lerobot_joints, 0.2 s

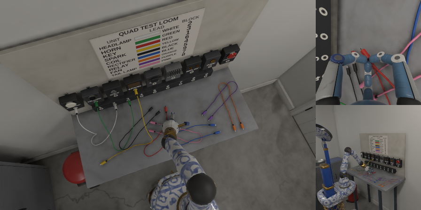R joints 3 14 8 132 -96 22 -59, 531 -51 34, 57 -30 -76, -68 35 -65, 5, tips 0 -12 132, 10 5 133, -8 3 134. Torso joints 478. Base. Camera 258 121 1225, 30 -10 -95, -31 -95 0
{"j1.pos": 2.8, "j2.pos": 14.4, "j3.pos": 7.8, "j4.pos": 132.1, "j5.pos": -96.1, "j6.pos": 22.0, "j7.pos": -59.2, "grip.pos": 4, "thumb_x.pos": 0.0, "thumb_y.pos": -12.2, "thumb_z.pos": 132.2, "index_x.pos": 10.3, "index_y.pos": 4.9, "index_z.pos": 133.1, "middle_x.pos": -7.9, "middle_y.pos": 3.3, "middle_z.pos": 133.6, "t1.pos": 477.5, "forward.pos": 0.0, "left.pos": 0.0, "turn_left.pos": 0.0}

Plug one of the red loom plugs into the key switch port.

{"j1.pos": 2.8, "j2.pos": 12.3, "j3.pos": 7.8, "j4.pos": 131.3, "j5.pos": -88.6, "j6.pos": 21.7, "j7.pos": -67.0, "grip.pos": 2, "thumb_x.pos": 0.0, "thumb_y.pos": 4.0, "thumb_z.pos": 120.0, "index_x.pos": -12.2, "index_y.pos": -7.0, "index_z.pos": 111.6, "middle_x.pos": 13.1, "middle_y.pos": -7.8, "middle_z.pos": 111.1, "t1.pos": 477.6, "forward.pos": 0.0, "left.pos": 0.0, "turn_left.pos": 0.0}
